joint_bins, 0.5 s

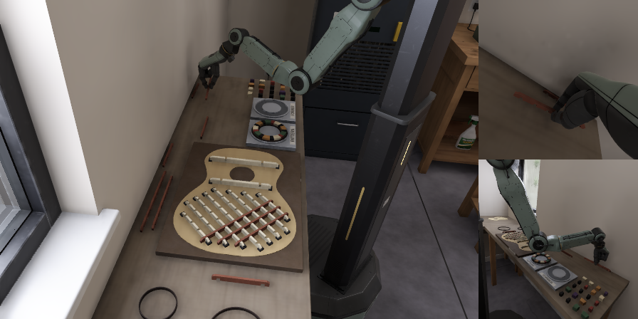R joints -1 21 88 18 -75 -29, 692 86 53, 1 0 -100, 86 51 1, 0, tips 19 46 149, 22 66 150, 8 53 78, -14 50 69. Torso joints 723. Base. Camera -423 1206 865, 50 -61 -61, -75 -66 5

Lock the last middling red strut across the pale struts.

105 111 172 147 90 106 0 128 128 128 128 128 128 128 129 127 128 129 127 128 128 128 128
